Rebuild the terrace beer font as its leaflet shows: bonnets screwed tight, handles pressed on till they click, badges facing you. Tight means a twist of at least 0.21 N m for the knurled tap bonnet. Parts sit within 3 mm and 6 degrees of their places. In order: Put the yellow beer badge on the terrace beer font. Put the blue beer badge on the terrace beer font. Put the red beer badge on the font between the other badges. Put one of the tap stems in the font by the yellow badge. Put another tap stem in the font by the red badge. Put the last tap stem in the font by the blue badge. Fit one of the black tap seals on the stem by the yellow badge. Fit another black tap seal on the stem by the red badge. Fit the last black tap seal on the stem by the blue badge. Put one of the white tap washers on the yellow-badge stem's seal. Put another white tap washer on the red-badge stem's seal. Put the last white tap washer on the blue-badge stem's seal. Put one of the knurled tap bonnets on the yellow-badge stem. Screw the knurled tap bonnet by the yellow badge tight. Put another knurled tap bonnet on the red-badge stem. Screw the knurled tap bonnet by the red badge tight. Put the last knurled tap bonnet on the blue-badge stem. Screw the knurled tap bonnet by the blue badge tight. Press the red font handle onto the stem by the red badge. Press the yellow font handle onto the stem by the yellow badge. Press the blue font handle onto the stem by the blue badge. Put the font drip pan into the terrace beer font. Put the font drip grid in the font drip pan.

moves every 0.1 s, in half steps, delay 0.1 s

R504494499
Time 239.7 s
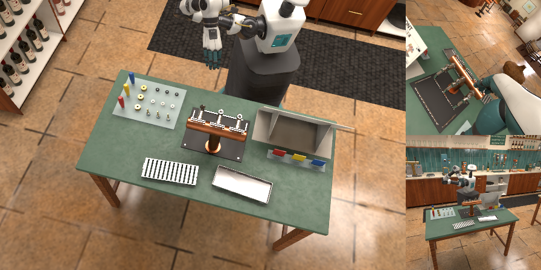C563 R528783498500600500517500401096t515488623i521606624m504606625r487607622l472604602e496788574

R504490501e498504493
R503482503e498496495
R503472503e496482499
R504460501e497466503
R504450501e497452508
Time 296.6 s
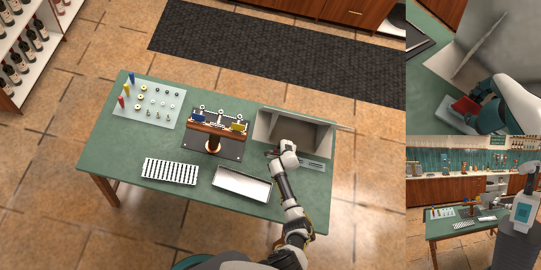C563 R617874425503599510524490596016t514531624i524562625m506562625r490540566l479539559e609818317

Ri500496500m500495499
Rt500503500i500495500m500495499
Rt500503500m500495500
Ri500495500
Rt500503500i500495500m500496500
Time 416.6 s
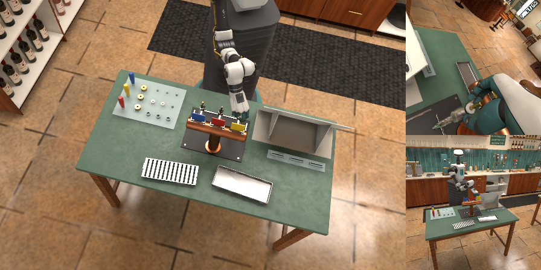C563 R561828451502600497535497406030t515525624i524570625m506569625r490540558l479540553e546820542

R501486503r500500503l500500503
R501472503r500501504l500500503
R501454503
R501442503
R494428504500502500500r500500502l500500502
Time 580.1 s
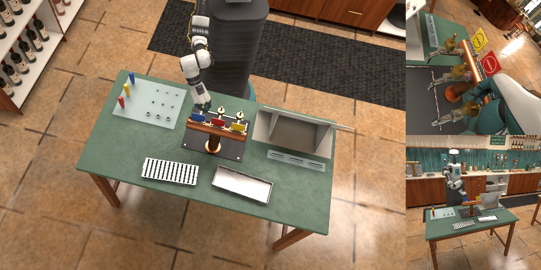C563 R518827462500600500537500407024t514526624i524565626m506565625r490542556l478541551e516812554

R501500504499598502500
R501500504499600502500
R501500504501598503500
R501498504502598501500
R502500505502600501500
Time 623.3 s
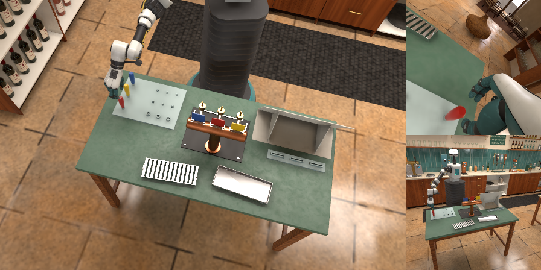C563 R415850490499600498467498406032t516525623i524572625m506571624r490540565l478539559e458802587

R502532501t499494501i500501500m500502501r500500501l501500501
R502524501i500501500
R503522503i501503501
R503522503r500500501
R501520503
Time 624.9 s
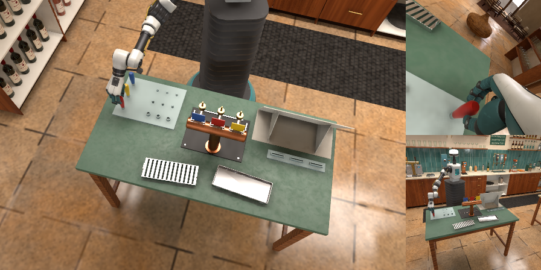C563 R415862490499600498467498406023t515527624i524565626m506566625r490540566l479539560e463806584

Rt500499500i500499499m500495500
Rm500495500
Rt501507499i499495499m500499500
Rt502519496i498490498m500496498r500500498l500500498
Rt502520495i498490498m500496497r500500497
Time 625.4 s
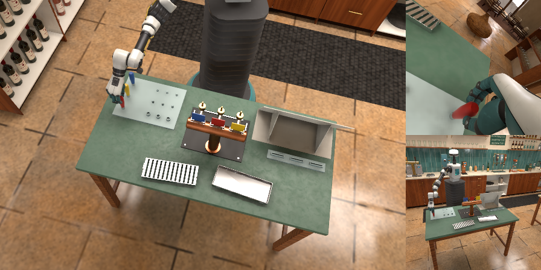C563 R415862490499600498467498406021t515527625i524563626m506563626r490540566l479539559e463806584

Rt502520494i498488496m499492496l501500497
Rt503520493i498487496m499491496r500500497
R503494503t503521493r500500497l501500497
R503482503i498486495
R503466503t503522493m500491496r500500497l500500498
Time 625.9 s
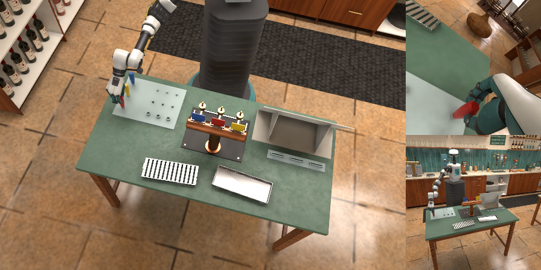C563 R415861490499600498466498406019t514529624i524562626m506563625r490540561l479539555e462806584

R506452502500498500500r500500497l500500498
R513442500500494500500t504523492m500490496l500500498
R538430494500490500500t504526491i496485495r500501497l500501498
R565422489500486500500t505528489i496484494m499488494
R582422484500484500500m499488495l500501499
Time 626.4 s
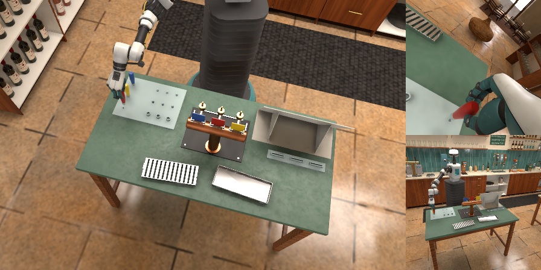C563 R422846489499600498473498404019t514529624i524562626m506562625r490541557l479540552e457802589

R591424481500484500500r499501499l500501499
R594430479501484498500t505527490
R594432478501484498500
R593434475500482500500i497483494r500502499l500501499
R595434476500482500500
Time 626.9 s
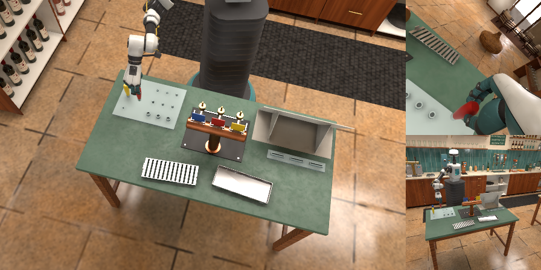C563 R446829483499600498487498401018t514529624i524562626m506562625r490542556l478541551e460803584

R597434476500484500500
R598436474500484500500
R596438474500484500500
R596438474500484500500
R597438476500486500500
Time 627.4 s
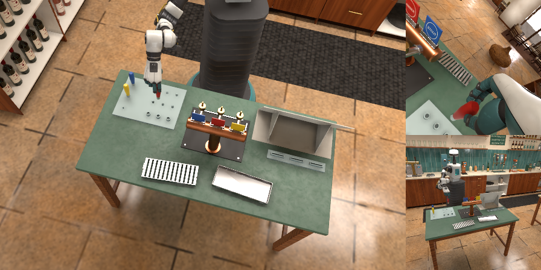C563 R471813476499600498502498400019t514529624i523562626m506562625r490543556l478542551e476808568

R598440474500486500500
R598442474500484500500
R600442473500484500500
R600442473500486500500
R602444474501486498500
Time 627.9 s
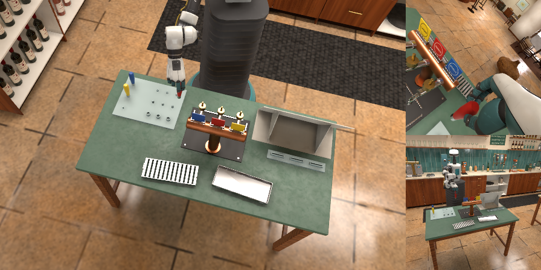C563 R497798468500600497515498401019t514529624i523562626m506562625r490543556l478542551e501804550

R600450473500486500500
R602452474500486500500
R605458473500486500500
R607466471500486500500
R607482473500486500500
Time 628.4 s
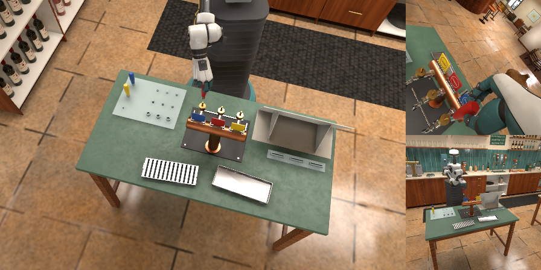C563 R524788461500600498528498404019t514529624i523562626m506562625r490543556l478542551e524793541

R601496476498488499500
R573516485498490499500
R541532493
R515534499500496500500t503527490i498482493m500489495
R504526501
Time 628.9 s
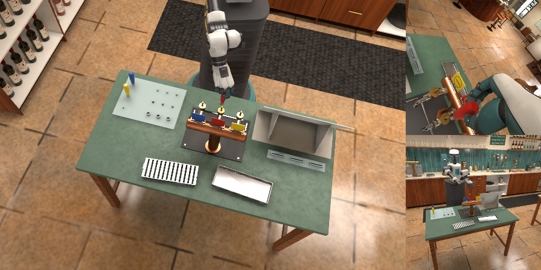C563 R540793456500600498535498406018t514529624i524562626m506562625r490543556l478542551e535792542

R501512503
hold
hold
hold
Rt506527490
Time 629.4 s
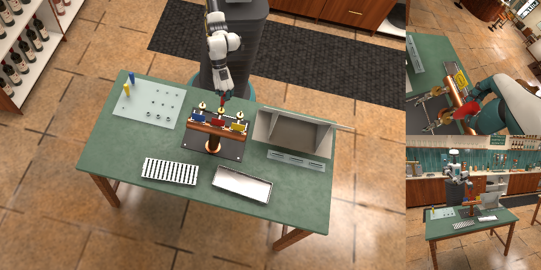C563 R540795456501600498536498407018t513529624i525561626m506563625r490543556l478542551e535793542

R501500503499500497500
R499502502498502495500
R499506502
R502506501
R504508501
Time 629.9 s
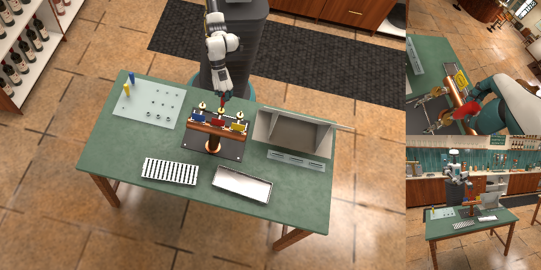C563 R539797456503600497535496406018t513529624i525562626m506563625r490543556l478542551e534795543

R503508503
R503508503
R501508503
R501508503
R501508503
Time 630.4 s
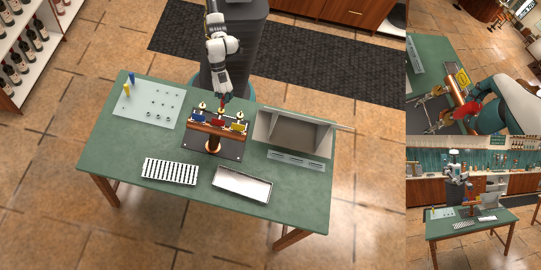C563 R540800456503600497535496406018t513529624i525562626m506563625r490543556l478542551e534797544

Rt507527490i496482493
hold
hold
hold
R503502503
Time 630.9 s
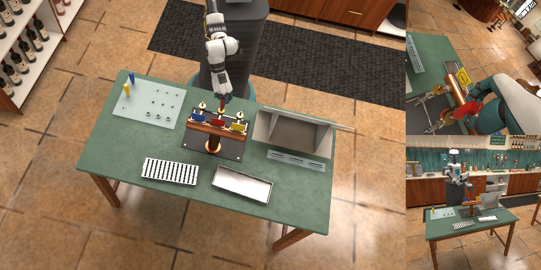C563 R540801456503600497535496406018t515529624i525562626m506562625r490543556l478542551e534797544

R503508503
R503514503
R501518503
R501520503
R501524503
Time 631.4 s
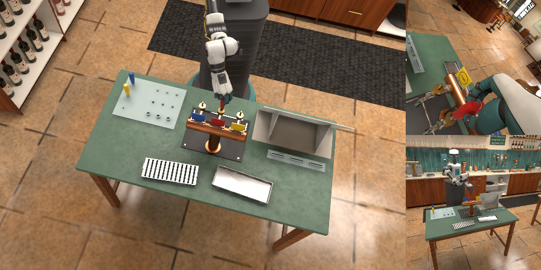C563 R540802456503600496535495406018t515529624i525561626m506562624r490543556l478542551e534798545

hold
R502520501
R502510501t503528489i496485494m499489495
R502500501
R502494501
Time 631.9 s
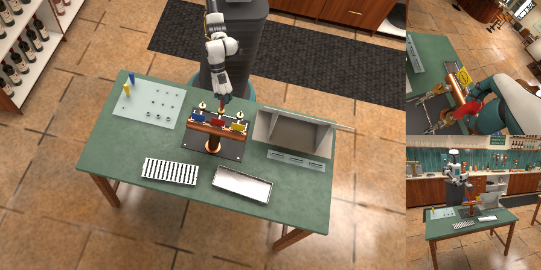C563 R540802456503600496535496406018t514529624i525562625m506562624r490543556l478542551e534798545

R502490501
R503490503
hold
hold
hold
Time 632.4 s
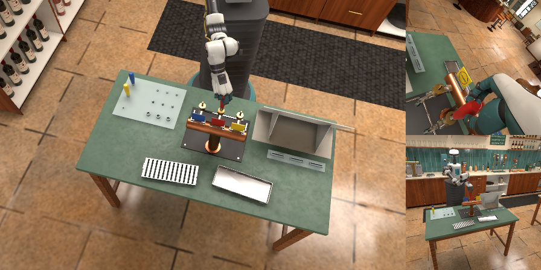C563 R540802456503600497535497406018t514529624i524562625m506562625r490543556l478542551e534798544

Rt503521493i498488496m500491496
Rt501507498i499496499m500497499
Rt500499500i500501500m500501500
Rt500497500i500503500m500503500
Rt500496500i500505500m500505500
Rt501492500i500511500m500510500r500498504l500498503
Rt501494500i499509499m500508500r500499504l500499503
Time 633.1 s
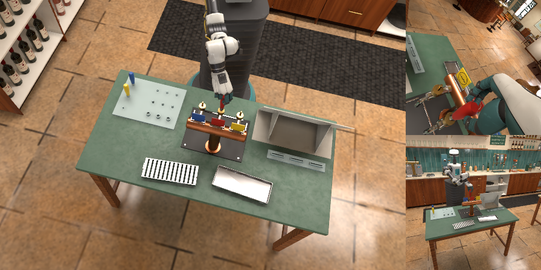C563 R540801456503600497535496406029t514524624i525568626m506568625r490543556l478542551e534798544

Rt501497500i499505499m500505500r500498507l501498506
R501498503i499501500r500500504l501499503
Rl501498504
R501494504r500500502l501499503
R501480503i500499500r500500502
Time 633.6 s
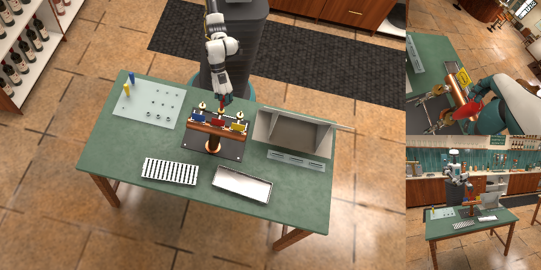C563 R540801456503600497535496406038t514521624i524573626m506573625r490541563l479539557e534798544

R501464503r500500502l500500502
R496448505r500500502
R483444511
R454454524r500499501
R424474537
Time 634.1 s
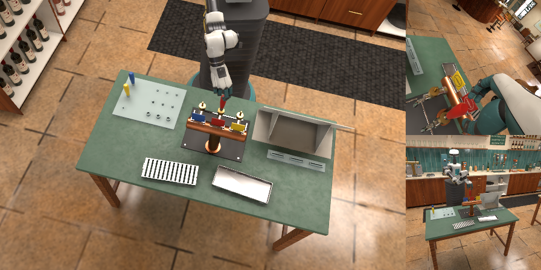C563 R535790458503600497535496406037t515521624i524573625m506573625r490541566l479539559e531793541

R405496543
R400512544502498501500
R405524543
R408532545
R411536543
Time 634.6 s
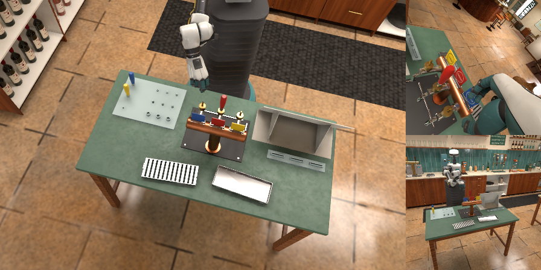C563 R509794469502600497536497407037t515521624i524573625m506573625r490540566l479539559e506802547

R411540543
R411544543
R414546542503500499500
R412548541
R414548542
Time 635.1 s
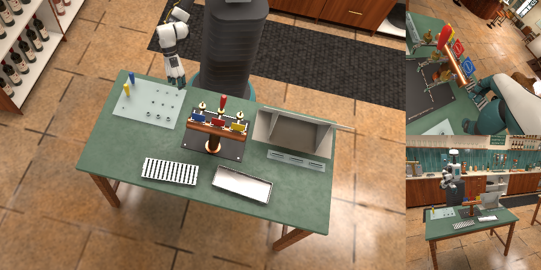C563 R485807479503600499536498407037t515521624i524573625m506573625r490540566l479539559e477806566

R414550542
R415550543
R415550543
R414552542499502502500
R414552540
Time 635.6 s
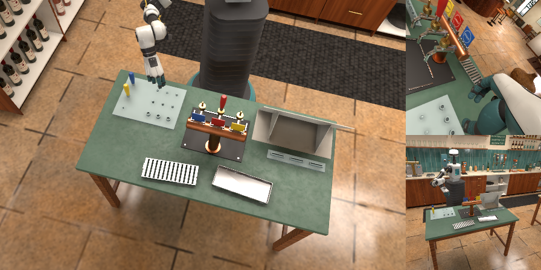C563 R462821490502600499535498406037t515521624i524573625m506573625r490540566l479539559e452794590

R416552541499500502500
R416552541
R416550541
R414552542
R416552541
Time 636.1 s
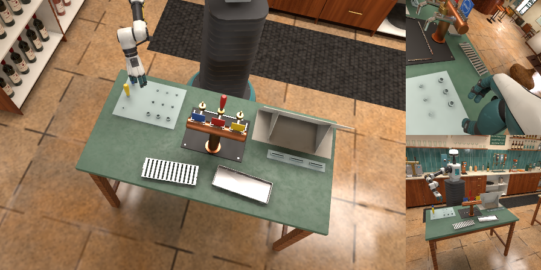C563 R439836501502600499535498406037t515521624i524573625m506573625r490540566l479539559e441774602

R421556540499500502500
R425558540
R440558532
R461556522
R483548513
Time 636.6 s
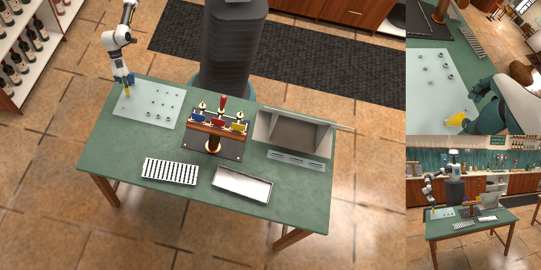C563 R421851509501600498535498406037t515521624i524573625m506573625r490540566l479539559e443782602

R496536505
R504528501
R504526501
R501524503
R504520501
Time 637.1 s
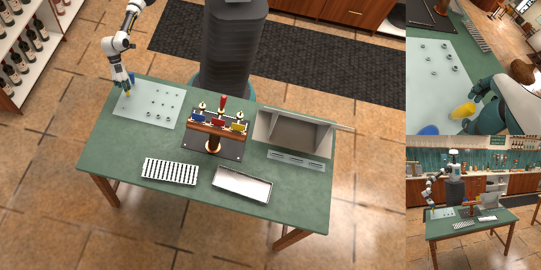C563 R420860510501600498535498407037t515521624i524573625m506573625r490540566l479539559e447791599

R504510501
hold
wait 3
Rt500504500i500495500m500496500
hold
Rt500504500i500495500m500496500
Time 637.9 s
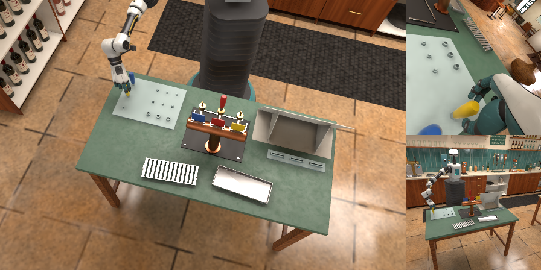C563 R420862510501600498535498407034t515522624i524570626m506571625r490540566l479539559e448792599

Rt500503500i500495500m500496500
Rt500503500i500495500m500496500
Rt500503500i500495500m500496500
Rt500503500i500494500m500496500
Rt500499500i500499500m500496500
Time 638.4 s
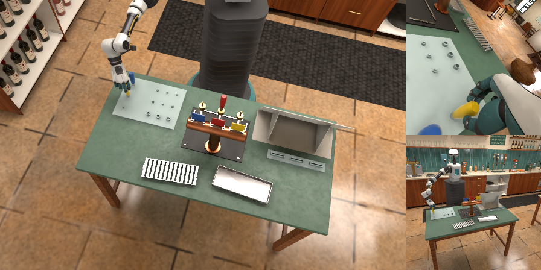C563 R420862510501600498535498406023t515526624i524564626m506565625r490540566l479539559e448792599

Rm500496500
Rm500495500
Rt501507499i499495499m500499499
Rt502518496i499490497m500495497r500500498l500501498
Rt502523493i498488496m500493496r500500497l501500497
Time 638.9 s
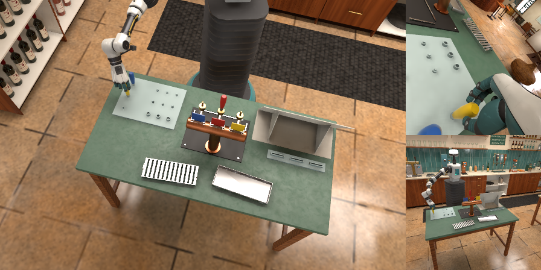C563 R420862510501600498535498407022t515525624i524562626m506562625r490540566l479539559e448792599

Rt502521494l501501497
Rm500491497r500500497l501501497
Rr500500497
Rl500500498
Rr500500497l500500498
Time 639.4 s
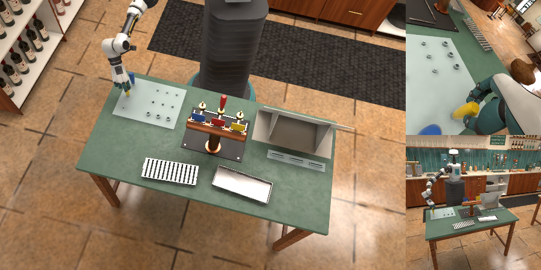C563 R420862510501600498535498406019t515527624i524561625m507562625r490540561l479540555e448792599

hold
R504494501r500501497l500501498
R504482501
R504466501
R504452501r499501498l500501498
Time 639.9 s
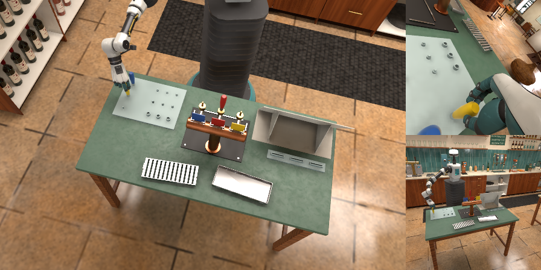C563 R420859509501600498535498406019t515527624i524561625m507562625r490541558l479541552e447790600

R510444497
R529430484500496500500
R549418468500494500500
R564416456500492500500
R571420455500494500500
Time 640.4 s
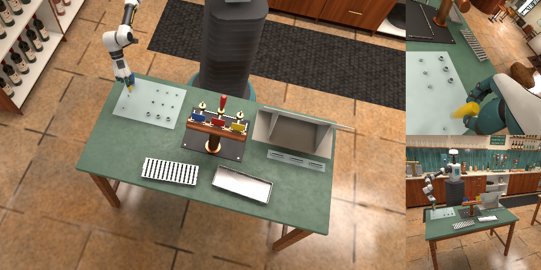C563 R429842503501600498539498408019t515527624i524561625m507562625r490542556l478542551e443780600

R576424452500494500500
R576426452500494500500
R580426452500494500500
R580428453500494500500
R579430455500492500500
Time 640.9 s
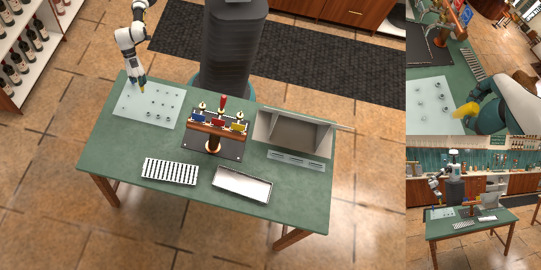C563 R448823491501600499544498410019t515527624i524561625m507562625r490542556l478542551e449789590

R581430456500492500500
R585430457500494500500
R585432457500494500500
R586432458500494500500
R585434462502494501500
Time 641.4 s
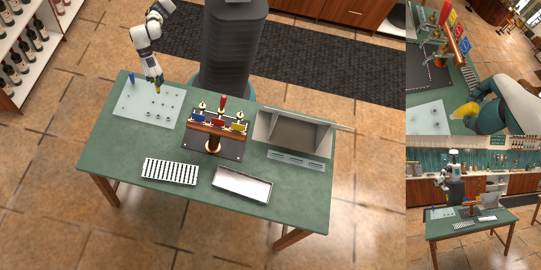C563 R470806479501600499549498413019t515527624i524561625m507562625r490542556l478542551e467797568

R587432462502494501500
R587432462500494500500
R590434466500494500500
R590438467499494502500
R591438468497494501500
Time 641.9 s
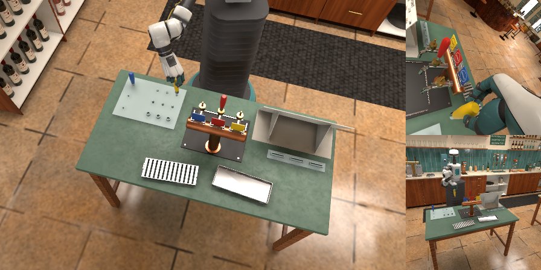C563 R493790469501600500554499416019t515527624i524561625m507562625r490542556l478542551e491793547

R593440471498494499500
R596442472500494500500
R598444473499494502500
R600448473
R602454474498496499500
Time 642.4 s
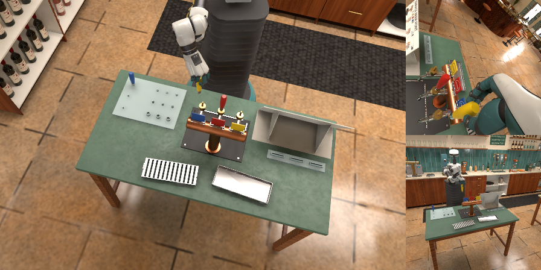C563 R517776461500600499558499418019t515527624i524561625m507562625r490542556l478542551e514781536

R604460475498494499500
R608466476498494499500
R610480476500496500500t503521493i498488496m499490495r500501500
R611496479498496499500t503520494i499489497m499491496
R606522482498494499500t503521493i498488496
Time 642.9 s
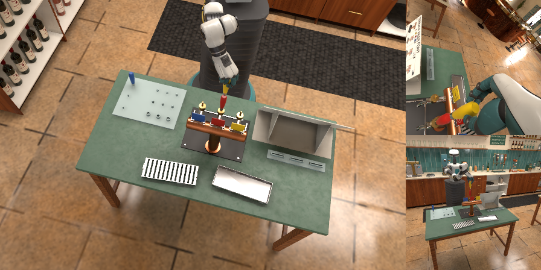C563 R545770454501600499562499421019t515527624i524561626m506562625r490542556l478542551e533770534

R592546485t503524492i498487495m499490495
R571572491500496500500t503522493i498488496m499491496
R546584495498496499500t503520494i498489496
R522576499498496499500m500492497
R510558501t502520494
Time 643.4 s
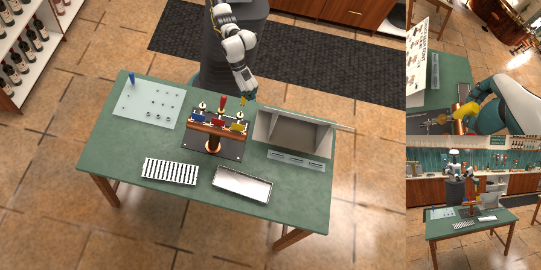C563 R561786451501600499564498424019t515527624i524561626m505561625r490543556l478542551e541775537

R503540503
R503528503
R503512503
hold
hold
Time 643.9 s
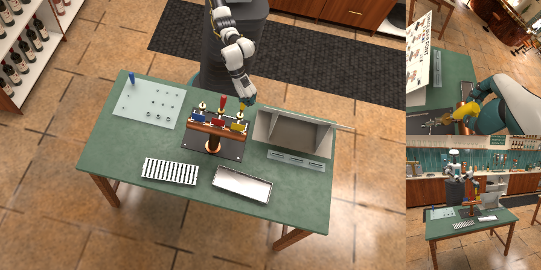C563 R562795451502600498565498424019t515528624i524561626m506562625r490543556l478542551e542782539

hold
hold
hold
R499496504
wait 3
R503498503
R506500502
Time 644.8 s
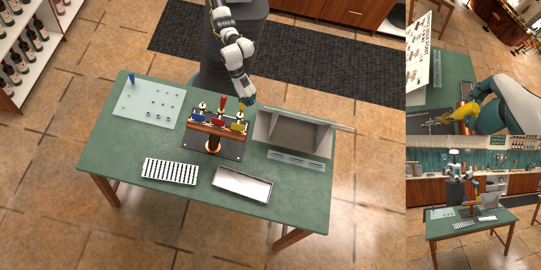C563 R561795451502600498565498424019t515528624i524561626m506562625r490543556l478542551e542782539

R506504502
R503506503
R503508503
R503508503
R503510503
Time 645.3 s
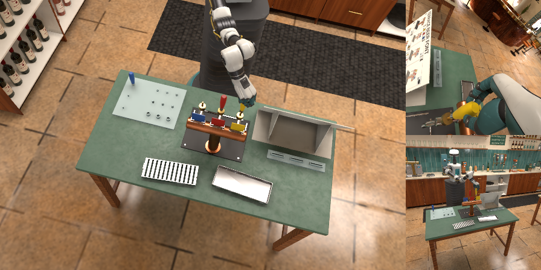C563 R562797450502600498565498424019t515528624i524561626m506562625r490543556l478542551e542783539

R501510504
R501508503
R501506503
R501504503
hold
